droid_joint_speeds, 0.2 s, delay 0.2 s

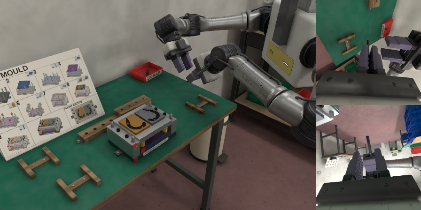R joints 83 14 -68 81 114 -79 130, 522 78 248, -31 64 -71, -90 -43 0, 28. L joints 83 55 -72 121 89 -58 92, 496 140 241, 34 -62 -71, 30 -65 70, 6. Torso joints 271. Base. Camera 787 1054 754, -14 -82 -56, -99 16 1

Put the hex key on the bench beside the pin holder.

[-0.09, -0.04, -0.06, 0.08, -0.11, 0.13, 0.06, 0.80, 0.00, -0.01, 0.00, -0.01, 0.00, 0.00, 0.00, 1.00, 0.000, 0.000, 0.000, 0.00]
